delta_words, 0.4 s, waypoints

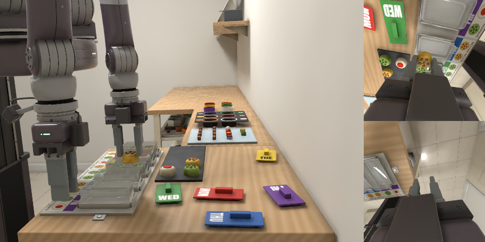R -210 221 600, 0 100 0, -9 0 -100, 28. L -140 234 885, 1 100 0, -100 1 9, 38. Base. Camera 330, -1 18 98, 100 4 0

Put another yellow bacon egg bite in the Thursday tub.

R away 1 tipaway 0 open 1 L left 15 down 10 near 17 tipaway 0 close 2 B500500500
